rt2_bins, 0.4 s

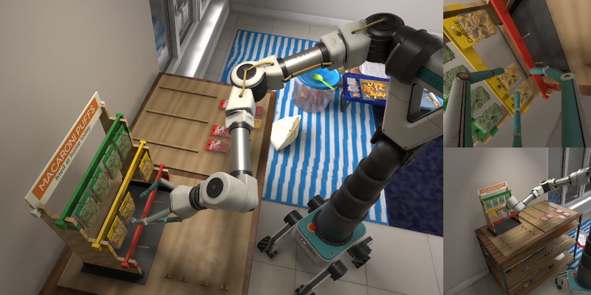R 785 -241 222, 55 -53 -65, 37 85 -37, 69, tips 0 -41 200, 35 20 199, -36 21 200. Base. Camera 844 189 1020, -37 -50 -79, -83 55 4

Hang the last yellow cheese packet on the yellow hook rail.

0 67 155 117 146 148 130 146 128 126 128 130 129 129 127 128 128 128 128 128
